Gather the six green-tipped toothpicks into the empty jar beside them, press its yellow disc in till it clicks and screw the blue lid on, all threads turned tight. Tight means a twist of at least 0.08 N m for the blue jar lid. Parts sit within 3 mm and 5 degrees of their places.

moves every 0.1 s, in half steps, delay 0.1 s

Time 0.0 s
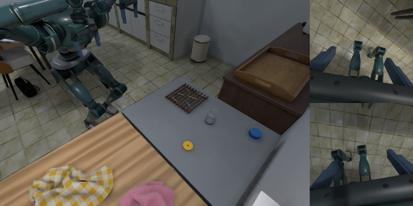C545 R416588429499600500454500411110e353544391 L459576503500600499454499411110e452535577

hold
B502501497
B508505490
B517509479
B525514468
B533518459
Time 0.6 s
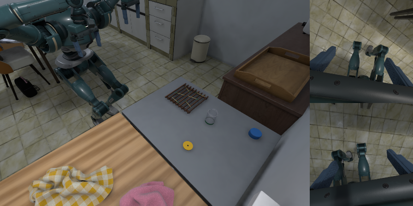C545 R418588426500600500448500414110e353544391 L466575497500600499449499414110e463535571

B540521451
B546524443
B551526436
B555527431
B558529427
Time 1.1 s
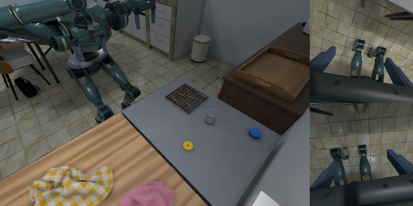C545 R426588413500600500431500428110e355544393 L488575471500600499431499428110e502535544

B560530424
B562531423
B561530424
B559529427
B557528429
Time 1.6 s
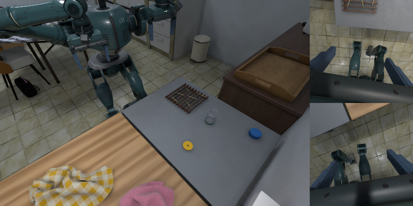C545 R431588393500600500413500451110e357544395 L507576431499600499413499450110e541535497

B552526435
B546523443
B540521449
B533518458
B525514467
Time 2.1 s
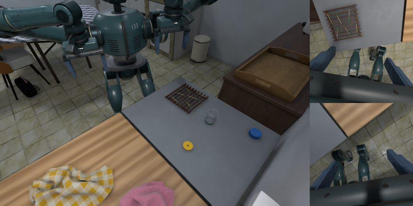C545 R431588378500600501404500471110e359544396 L513576399499600500405499470110e561535457

B517510477
B510505487
hold
hold
hold
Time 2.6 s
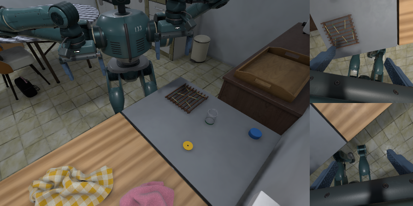C545 R430588375500600501403500475110e359544396 L513576392499600500403499474110e563535448

hold
hold
hold
E501500
E516504
E545511
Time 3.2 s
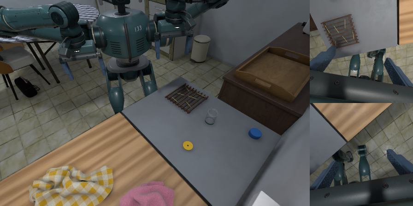C545 R430588375500600501403500475110e359544396 L514576392499600500403499474110e563535448

E578519
E603524
E610526
E598523
E567516
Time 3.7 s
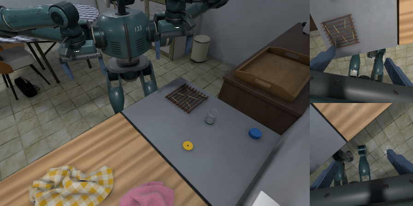C545 R430588375500600501403500475110e359544396 L514576392499600500403499474110e563535448

hold
hold
hold
hold
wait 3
L503504497
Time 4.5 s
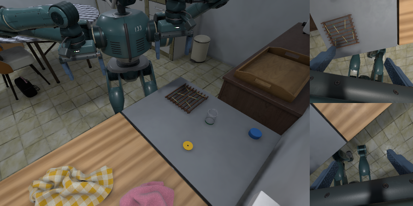C545 R430588375500600501403500475110e359544396 L514576392499600500403499474110e563535448

L512514493
L525532487500498503500e522532492
L539552481500494503500e535554489
L553570476500492503500e542568491
L563580479500492500500e543576498
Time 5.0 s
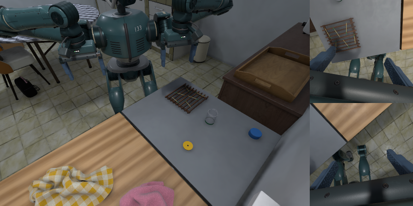C545 R430588375500600501403500475110e359544396 L522587388498600500404498471110e570546446

L567586483500490500500e541578505
L565584490499488498500e537576510
L560576497500490497500e531564516
L548562501500492497500e523552515
L533542501500494497500e515536511
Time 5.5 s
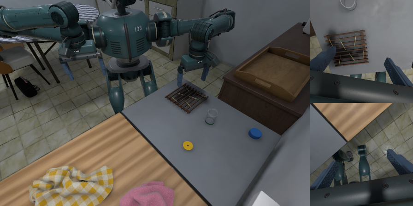C545 R430588375500600501403500475110e359544396 L539608386499600500407499462110e579564449

L517520502500496497500
hold
hold
hold
hold
L498526501500500500460
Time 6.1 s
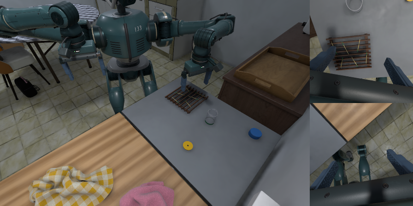C545 R430588375500600501403500475110e359544396 L541611386500600500408500460110e580566449

L498552501500500500460
L500576500500500500460
L500586500500500500460
L500574500500500500460
L500552500498500501460
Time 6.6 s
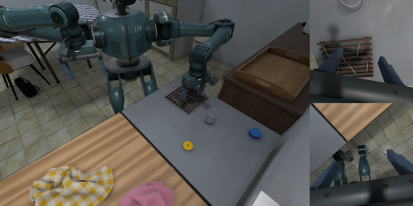C545 R430588375500600501403500475110e359544396 L541630386500600500408500460071e581574449

L500528500498500501460
L500510500500500500460
L500500500500500500460
L500498500500500500465
hold
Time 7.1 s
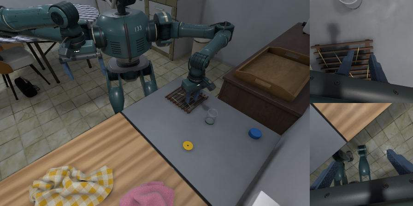C545 R430588375500600501403500475110e359544396 L541633386500600500408500460026e582575449

hold
hold
hold
L501518504e500502500
L502536506500498500500e504504507
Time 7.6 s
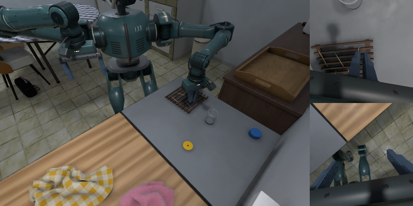C545 R430588375500600501403500475110e359544396 L541635386500600500408500460008e582575450

L505546509500496500500
L502546509
L501540507
L501532504
hold
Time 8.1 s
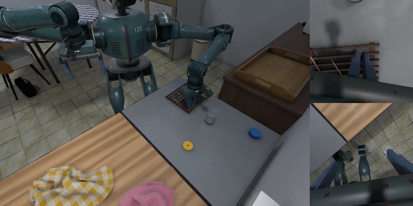C545 R430588375500600501403500475110e360545396 L542646388500600500409500459008e582579450

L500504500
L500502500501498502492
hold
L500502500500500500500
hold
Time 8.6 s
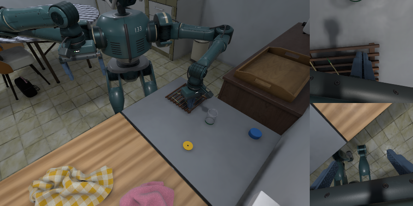C545 R430588375500600501403500475110e360545396 L542646388500600500409500458001e582579450

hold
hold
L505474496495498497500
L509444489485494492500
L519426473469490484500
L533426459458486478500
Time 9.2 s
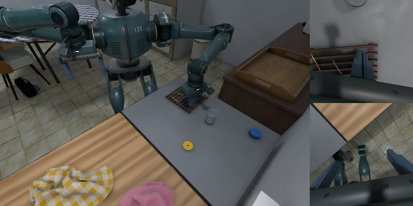C545 R430588375500600501403500475110e360545396 L543638386504600492410500456001e583576454

L540430451453484474500
L540438451451484473500
L541444450452484470500
L541454453453484469500e499492498
L541464455455484468500
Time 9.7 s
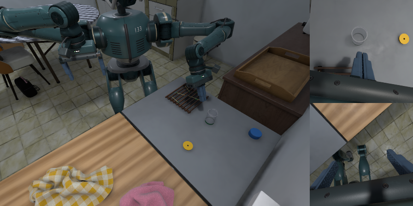C545 R430588375500600501403500475110e359545396 L554621373533582453418500443001e584573457

L538470458457486468500
L530478467467488473500
L522484476476492481500
L512490490488496489500
L506498498496498495500
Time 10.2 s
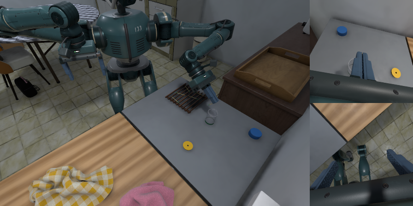C545 R430588375500600501403500475110e359544396 L562614364555554437425500434001e583574454

L500500500
hold
L502502499
L511512491
L520524486
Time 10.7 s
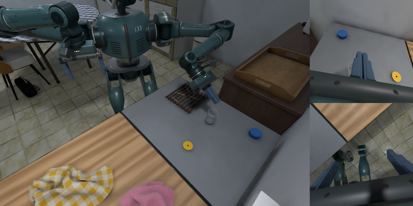C545 R430588375500600501403500475110e359544396 L564615364556553437425500434001e583575453

L515536490
L507544496
L500544500
L500536500
L500520500
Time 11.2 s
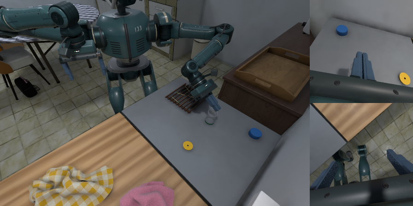C545 R430588375500600501403500475110e359544396 L566626362556553437425500434001e583579452

hold
hold
hold
L500498500500500500510
L500500500500500500508
L500500500
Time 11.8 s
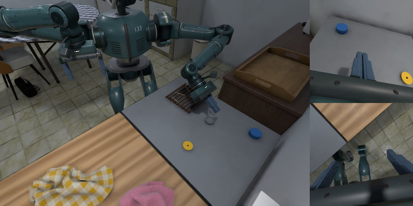C545 R430588375500600501403500475110e359544396 L566626362556553437425500434007e583579452

hold
L501490504504498505500
L500472513511496509500
L501476533520496517500
L503504563532494528500
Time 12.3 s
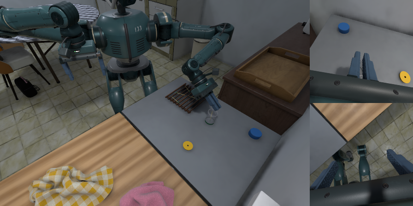C545 R430588375500600501403500475110e359544396 L566623366553562442427500432007e584577455

L503526581538492536500
L499532587541492539500e514492554
L501532588541492539500
L501532588539492540500
L501530588539490540500
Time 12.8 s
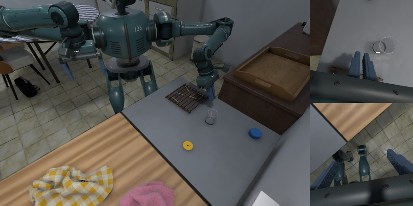C545 R430588375500600501403500475110e359544396 L566630389528592474432500427007e587576469

L499528587538490539500
L498524575532492536500
L498518557523494528500
L498510535515496518500
L500504516
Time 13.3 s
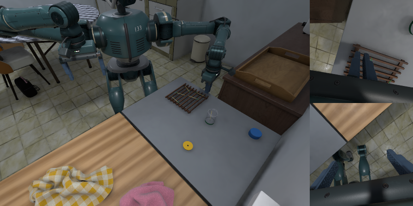C545 R430588375500600501403500475110e359544396 L565636406500600499437499423007e588579479

hold
hold
L495524504
L491546508
L492550506
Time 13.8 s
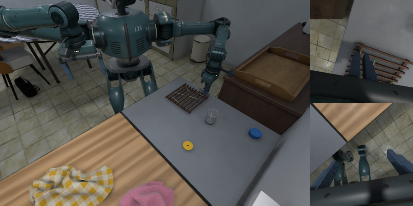C545 R430588375500600501403500475110e359544396 L565641408500600500437500423007e588580479

L495540504
L497522503
L498506501500500500493
L500502500
hold
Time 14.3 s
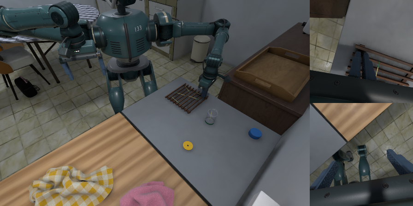C545 R430588375500600501403500475110e359544396 L564646408500600500437500422001e588581479

hold
L500498497
L502474493495500494500
L502446483488502486500
L502430456479506475500
L503428429470508465500e498474463
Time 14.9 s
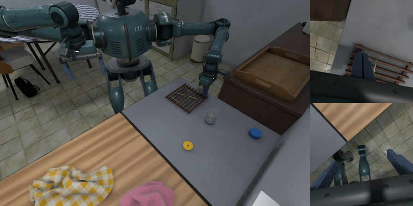C545 R430588375500600501403500475110e359544396 L564638405507600494436500423001e588579478

L502434415465508459500
L502438409461508457500
L501448408460510458500
L501456411459510461500
L499468415461510462500
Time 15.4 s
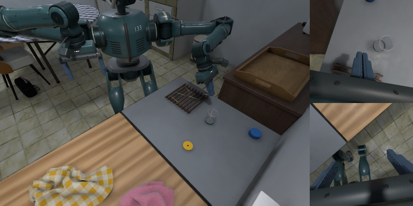C545 R430588375500600501403500475110e359544396 L565622382541582460430500429001e586575463

L496474417461508462500e486498446
L496482433467508470500e488500458
L498488454476506481500
L499496477487504490500
L499498493
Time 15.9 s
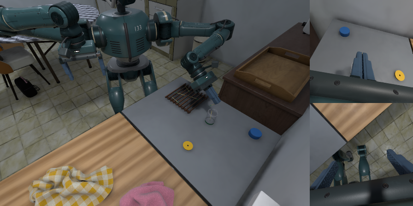C545 R430588375500600501403500475110e359544396 L564616364556554437425500434001e583575454

L500500500500500500500
hold
L502504499
L508520494
L512538490
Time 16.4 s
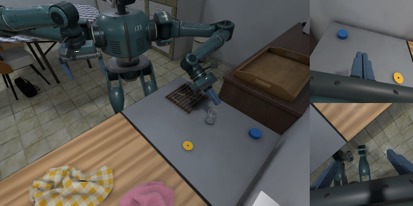C545 R430588375500600501403500475110e359544396 L565617363556553436425500434001e583576454

L509548495
L502546499
L500528500
L500510500500500500510
L500502500500500500508
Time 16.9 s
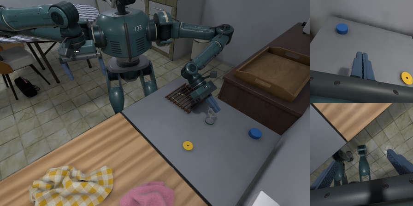C545 R430588375500600501403500475110e359544396 L566626362556553436425500434005e583579452

hold
L500500500
L501496502501498502500
L499480508508496506500
L497468518516494513500
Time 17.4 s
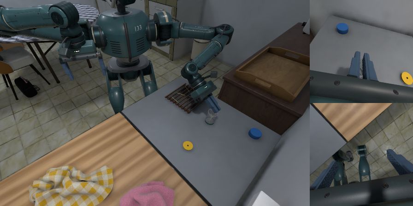C545 R430588375500600501403500475110e359544396 L566625363556556439426500433007e583578453

L491488542526490525500
L487518563534486534500
L486530574538484539500
L485532575536482540500
L482532575537482542500
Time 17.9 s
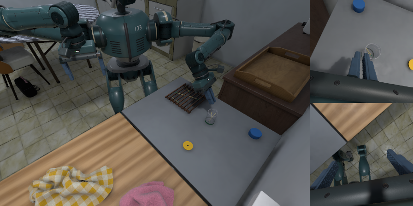C545 R430588375500600501403500475110e359544396 L562628379540585466435500424007e585576459

L480532576536484543500
L479530575533484543500
L481526571530484542500
L484518555524486535500
L488512539516490526500
